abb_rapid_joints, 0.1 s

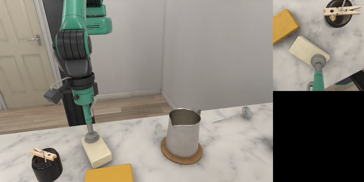R joints 91 80 -2 54 0 48 26, 51 -569 30, 0 0 -100, -89 46 0, 0. Torso joints 922. Camera 132 -969 360, 13 90 -42, 99 -16 -3
MoveAbsJ [90.8,80.2,-2.1,54.5,0.1,47.7,26.2], vmax, fine, tool0;
g_MoveTo 0.0;
Set_torso [922.3];

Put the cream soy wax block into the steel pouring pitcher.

MoveAbsJ [90.9,78.9,-2.0,55.6,0.2,47.8,25.6], vmax, fine, tool0;
